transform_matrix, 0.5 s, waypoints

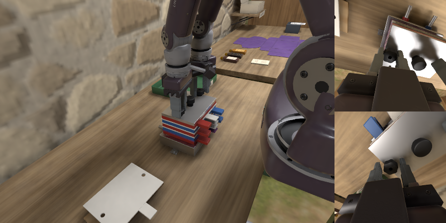R 393 -122 967, -1 0 -100, 48 88 0, 44. L 393 22 968, 0 0 -100, 13 -99 0, 31. Base. Camera 109 478 1324, 49 -67 -56, -83 -55 -6
right matrix: -0.879 0.476 -0.005 0.393 0.476 0.879 0.000 -0.122 0.005 -0.002 -1.000 0.967; gripper: 0.044
left matrix: 0.992 0.127 0.001 0.393 0.127 -0.992 0.000 0.022 0.001 0.000 -1.000 0.968; gripper: 0.031
base: 0.000 0.000 0.000

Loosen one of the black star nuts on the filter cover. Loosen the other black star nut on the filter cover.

right matrix: 0.042 0.999 -0.009 0.393 0.999 -0.042 -0.001 -0.122 -0.001 -0.009 -1.000 0.968
left matrix: 0.545 -0.839 -0.002 0.392 -0.839 -0.545 0.005 0.023 -0.005 -0.001 -1.000 0.968; gripper: 0.044
